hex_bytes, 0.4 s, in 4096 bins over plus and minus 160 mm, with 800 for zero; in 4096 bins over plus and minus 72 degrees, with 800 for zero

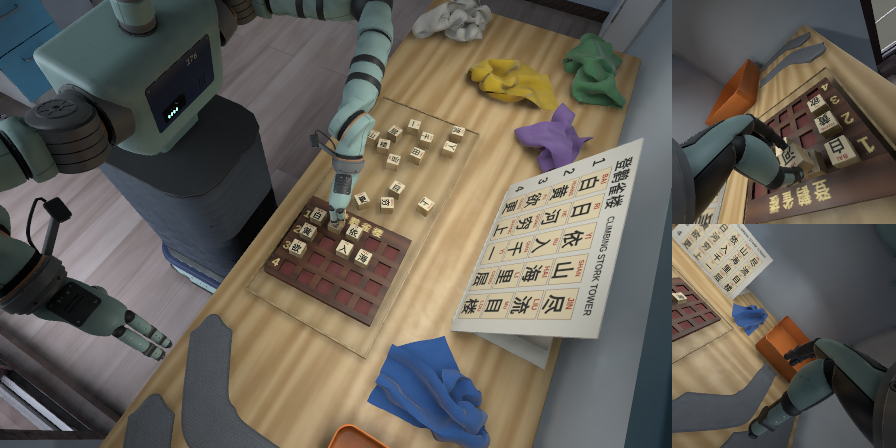R -264 496 125, 0 100 0, 87 0 -48, 81, tips 13 -10 103, 18 89 104, 3 90 105. L 0 738 433, 1 100 1, 15 -1 99, 14, tips 13 -21 104, 13 -58 105, 5 -36 54. Base. Camera 1580, -1 87 48, 100 1 0

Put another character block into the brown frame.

7FB8008028008008000008008008008008008008008008008D25FF8EB8038009DBFFE800800800800800800800800800800800800
